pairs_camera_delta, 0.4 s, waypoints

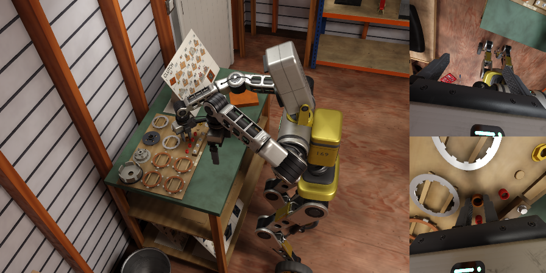R -91 6 2017, 10 66 75, 87 -42 25, 23. L 54 39 1378, 10 66 75, 27 -74 62, 110. Base. Camera 1527, -10 -66 -75

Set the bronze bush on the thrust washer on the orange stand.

R: position x=+2 y=-25 z=-21 rotation rx=+0.0 ry=+0.4 rz=+0.3 grip=-23 | L: position x=+0 y=-1 z=+1 | base forward=+0 left=+0 turn_left=+0.0
